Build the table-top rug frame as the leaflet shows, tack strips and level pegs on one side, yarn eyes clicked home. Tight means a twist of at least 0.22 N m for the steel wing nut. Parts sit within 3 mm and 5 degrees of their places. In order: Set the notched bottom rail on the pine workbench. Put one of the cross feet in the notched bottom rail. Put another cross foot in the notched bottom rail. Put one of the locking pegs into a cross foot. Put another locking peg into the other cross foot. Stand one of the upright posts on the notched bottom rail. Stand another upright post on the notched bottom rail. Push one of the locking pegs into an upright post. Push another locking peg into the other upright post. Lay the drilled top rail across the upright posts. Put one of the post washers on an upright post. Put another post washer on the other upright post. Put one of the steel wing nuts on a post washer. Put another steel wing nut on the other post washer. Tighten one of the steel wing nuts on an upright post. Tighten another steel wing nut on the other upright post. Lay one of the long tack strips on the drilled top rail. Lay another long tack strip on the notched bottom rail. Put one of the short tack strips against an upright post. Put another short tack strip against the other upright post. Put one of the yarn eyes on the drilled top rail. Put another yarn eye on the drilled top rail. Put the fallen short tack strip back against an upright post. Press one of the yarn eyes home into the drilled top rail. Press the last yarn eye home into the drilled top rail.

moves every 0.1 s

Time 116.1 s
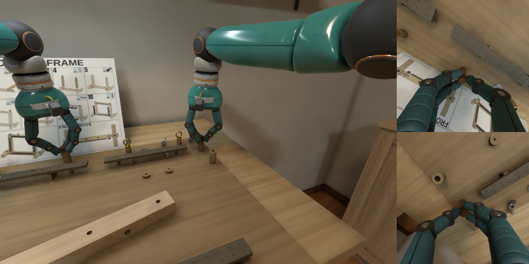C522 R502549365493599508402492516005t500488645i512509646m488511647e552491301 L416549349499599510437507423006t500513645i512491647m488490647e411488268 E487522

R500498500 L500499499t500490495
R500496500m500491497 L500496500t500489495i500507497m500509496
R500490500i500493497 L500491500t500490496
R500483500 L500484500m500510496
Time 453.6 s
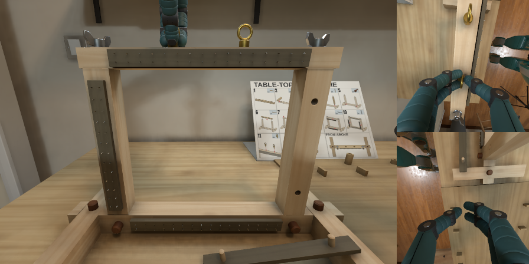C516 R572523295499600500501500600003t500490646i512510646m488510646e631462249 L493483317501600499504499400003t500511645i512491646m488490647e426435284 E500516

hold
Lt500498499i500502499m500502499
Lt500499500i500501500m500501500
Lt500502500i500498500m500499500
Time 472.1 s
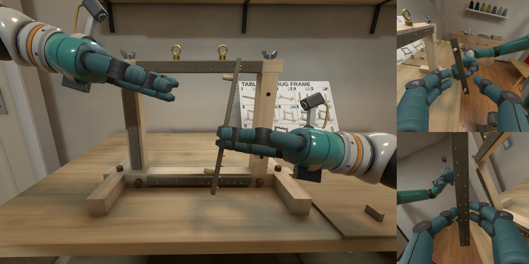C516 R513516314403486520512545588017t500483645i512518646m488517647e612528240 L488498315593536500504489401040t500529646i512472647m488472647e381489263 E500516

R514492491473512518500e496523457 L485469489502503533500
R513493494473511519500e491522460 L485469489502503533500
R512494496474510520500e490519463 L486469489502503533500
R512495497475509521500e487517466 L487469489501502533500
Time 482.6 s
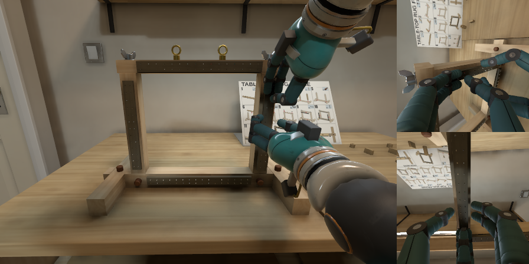C516 R540520340500487599400498500031t500475645i512523646m488523647e553554213 L540504340501561579500579439004t500511646i512490647m488491646e468449286 E500516

R500500499
hold
hold
hold
hold
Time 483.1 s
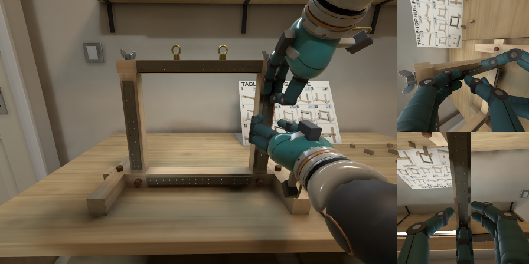C516 R540520340500487599400498499031t500475645i512523646m488523647e553554213 L540504340501561579500579439004t500511646i512490647m488491646e468449286 E500516

Rt500505500i500496500m500494499
hold
R501500500t500505500i500496500m500494500
Rt500505500i500496500m500495500
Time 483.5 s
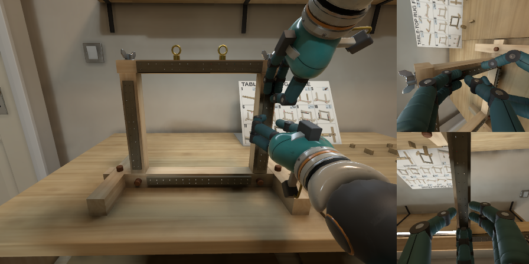C516 R540520340500487599400498499021t500480645i512519646m488517647e553554213 L540504340501561579500579439004t500511646i512490647m488491646e468449286 E500516

Rt500505500i500496500m500496500
Rt500505500i500496500m500495500
Rt500505500i500496500m500495500
Rt500505500i500496500m500495500
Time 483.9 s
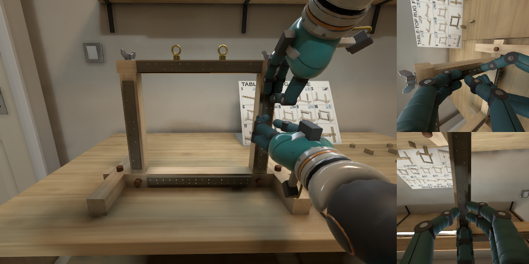C516 R540520340500487599400498499011t500486645i512515646m488513647e553554213 L540504340501561579500579439004t500511646i512490647m488491646e468449286 E500516

Ri500496500
Ri500496500
Rt500503499i500498499m500498499
Rt500501500i500498500m500499500
Rt500503499i500498499m500497499
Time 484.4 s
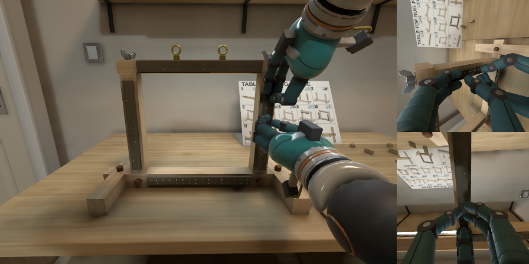C516 R540520340500487599400498499003t500490645i512510646m488509646e553554213 L540504340501561579500579439004t500511646i512490647m488491646e468449286 E500516

R500500501t500507497i500495498m500494498
Rt500499501i500500501m500501501
R500500501m500503501
R500500501
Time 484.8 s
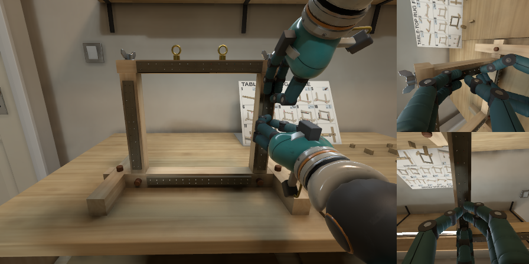C516 R540520340500487599400498499001t500491645i512510647m488508646e553554213 L540504340501561579500579439004t500511646i512490647m488491646e468449286 E500516

R500500502
Rt500499500
R500500502
R500500502
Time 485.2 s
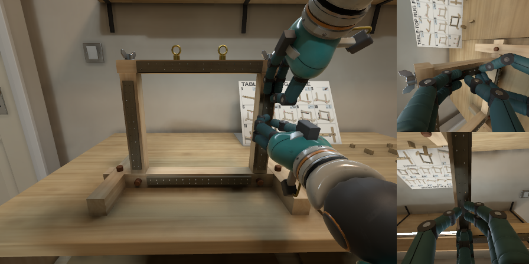C516 R540520341500487599400498499003t500489646i512510647m488510647e553554214 L540504340501561579500579439004t500511646i512490647m488491646e468449286 E500516

R500500503
R500500503
R500500503
R500500503
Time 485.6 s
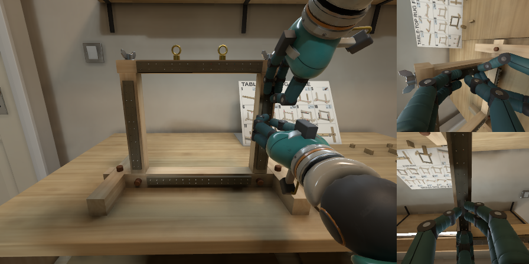C516 R540520342500487599400498499003t500489646i512510647m488510647e553554215 L540504340501561579500579439004t500511646i512490647m488491646e468449286 E500516

R500500503
R500500503
hold
R500500502i500499500
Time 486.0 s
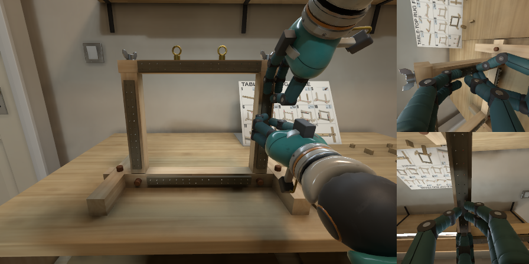C516 R540520343500487599400498499003t500489646i512510647m488510647e553554216 L540504340501561579500579439004t500511646i512490647m488491646e468449286 E500516

R500500501
hold
hold
L501500499
L501500498
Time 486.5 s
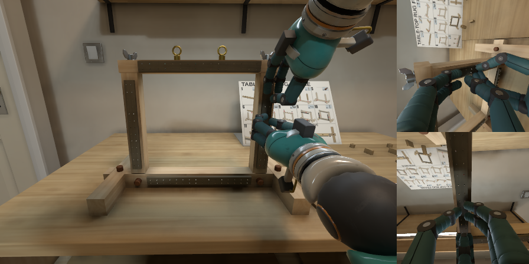C516 R540520343500487599400498499003t500489646i512509647m488510647e553554216 L541504340501561579500579439004t500511646i512490647m488491646e468449286 E500516

R500500500 L500500497
R500500499 L500500497
R500500498 L500500497
R500500497i500500499 L500500496
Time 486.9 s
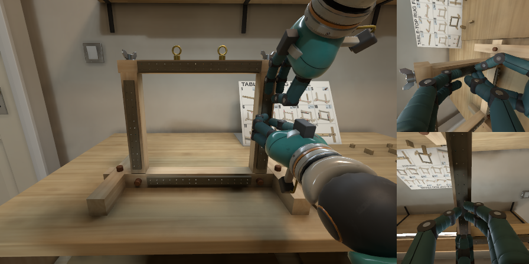C516 R540520343500487599400498499003t500489646i512509647m488510647e553554216 L541504338501561579500579439004t500511646i512490647m488491646e468448286 E500516

R500500495 L500500496
R500500494 L500500496
hold
R500500499i500500501
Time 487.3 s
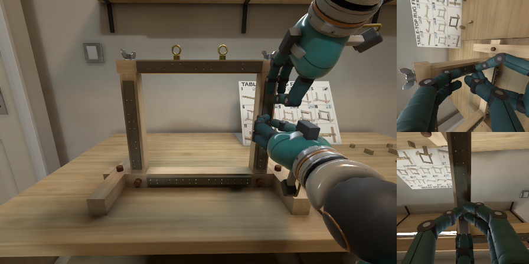C516 R540520341500487599400498500003t500489646i512509646m488510647e553554214 L541504337501561579500579439004t500511646i512490647m488491646e468448286 E500516

hold
hold
R500500492 L500497493t500508500i500492500m500491500
R503500483 L499494486499500501500t500517500i500483500m500483500
R517499480500502500500e516502481 L496487479497498501500t500523500i500476500m500476500e499486496
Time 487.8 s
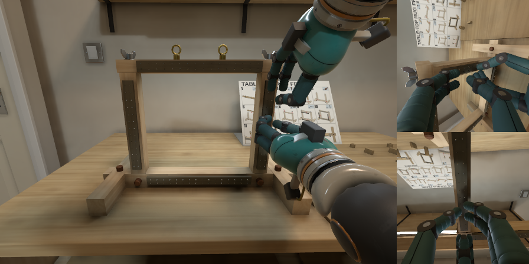C516 R540520338500487599400498500003t500489646i512509647m488510647e553554210 L541503335501562579500579438012t500515646i512486647m488487646e467447286 E500516

R533499481500504500500e528501482 L492481476493495501500t500526500i500473500m500473500
R548499487500505500500 L483470481485491502500t500525500i500474500m500474500
R556499493500506500500e539499492 L474463487476490503500m500482500
R559498496500507500500e540497495 L471459489471493502500
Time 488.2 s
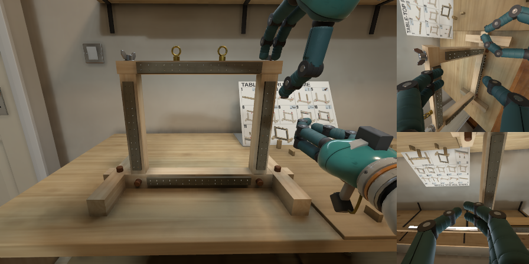C516 R559520331507487599400499507003t500489646i512509647m488510647e568554205 L533491325491577563505564423077t500548646i512453647m488454647e464439284 E500516

R559498496500507500500e542494495 L471460489470497500500
R559498496500507500500e538492494 L473461490470502497500
R558498495500507500500e530492493 L474465491471505495500
R549498496500506500500e522494494 L478472493476507494500
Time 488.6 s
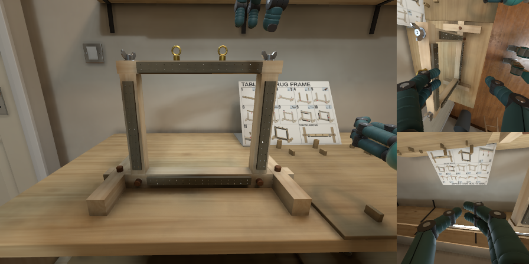C516 R585519329517487598401499517003t500489646i512509647m488510647e584551202 L521474320494597524505525403084t500551646i512450647m488451647e454434284 E500516

R537499497500504500500 L484480495483507494500e487497501
R521500499 L491489498491504496500e492497500
hold
R501500500500501500500
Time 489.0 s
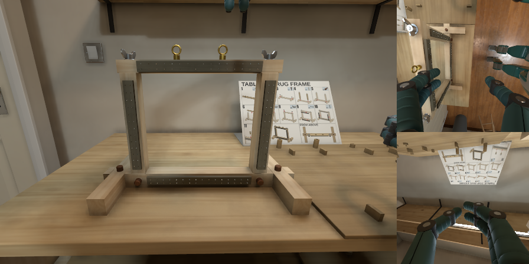C516 R596518328520487597402499520003t500489646i512509647m488510647e590549201 L517468318502600509499509400084t500551646i512450647m488450647e450433285 E500516

L500501500
B501500500
R499500500 B509500500
B523501501
